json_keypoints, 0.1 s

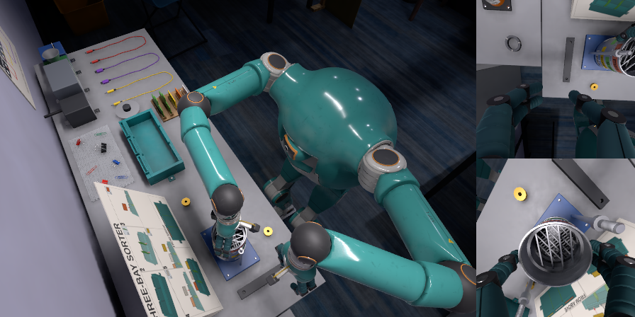R 490 90 130, 0 -1 -100, 80 60 0, 102, tips 0 -61 145, 12 58 146, -12 58 146. L 441 283 218, 0 0 -100, -9 -100 0, 40, tips 0 29 146, 12 -28 147, -12 -28 147. Base. Camera 648 342 1007, -32 -43 -84, -81 59 0
{"right": {"points": [490.2, 90.2, 249.9, 441.9, 52.7, 130.0, 538.9, 126.3, 129.8], "thumb": [0.0, -61.1, 145.0], "index": [11.5, 57.6, 146.3], "middle": [-11.5, 58.0, 146.3]}, "left": {"points": [440.5, 282.4, 337.9, 438.1, 253.0, 217.9, 443.8, 312.5, 218.0], "thumb": [0.0, 29.1, 145.6], "index": [11.5, -27.9, 146.6], "middle": [-11.5, -27.9, 146.6]}, "base": [0.0, 0.0, 0.000]}

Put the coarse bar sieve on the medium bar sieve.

{"right": {"points": [490.2, 90.2, 252.9, 439.0, 50.5, 133.0, 541.8, 128.5, 132.8], "thumb": [0.0, -63.2, 145.0], "index": [11.5, 62.3, 146.3], "middle": [-11.5, 62.7, 146.2]}, "left": {"points": [440.6, 282.3, 338.0, 438.3, 252.7, 217.9, 444.0, 312.4, 218.1], "thumb": [0.0, 29.3, 145.4], "index": [11.5, -28.1, 146.3], "middle": [-11.5, -28.1, 146.3]}, "base": [-0.1, -0.1, 0.000]}
